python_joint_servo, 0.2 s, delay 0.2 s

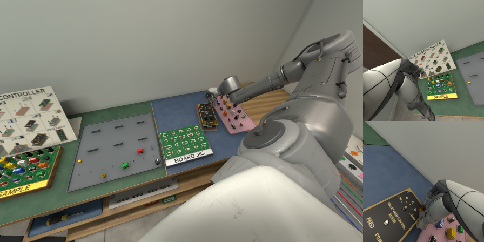R joints 37 98 -86 102 19 -15 91, 515 -619 58, 0 0 -100, 98 -21 0, 7, tips 17 34 122, 19 67 124, 7 47 80, -11 43 71. L joints 51 73 -16 127 73 -99 54, 579 344 418, 0 0 -100, -100 0 0, 104, tips 9 10 133, 25 -112 135, 6 -113 135, -11 -113 131. Torso joints 826. Base. Head -39 48. Camera 115 -51 643, 51 -42 -75, -63 -77 0
right.servo_j([0.652, 1.711, -1.505, 1.775, 0.331, -0.260, 1.596])
right.gripper.move(0.007)
right.move_thumb(0.017, 0.034, 0.122)
right.move_index(0.019, 0.067, 0.124)
right.move_middle(0.007, 0.047, 0.080)
right.move_ring(-0.011, 0.043, 0.071)
left.servo_j([0.895, 1.281, -0.283, 2.210, 1.270, -1.731, 0.942])
left.gripper.move(0.104)
left.move_thumb(0.009, 0.010, 0.133)
left.move_index(0.025, -0.112, 0.135)
left.move_middle(0.006, -0.113, 0.135)
left.move_ring(-0.011, -0.113, 0.131)
torso.move(0.826)
base.move(0.000, 0.000, 0.000)
head.move(-0.686, 0.844)

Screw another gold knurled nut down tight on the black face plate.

right.servo_j([0.638, 1.703, -1.473, 1.825, 0.355, -0.427, 1.720])
right.gripper.move(0.000)
right.move_thumb(0.018, 0.048, 0.118)
right.move_index(0.021, 0.054, 0.118)
right.move_middle(0.007, 0.047, 0.077)
right.move_ring(-0.011, 0.043, 0.069)
head.move(-0.684, 0.844)
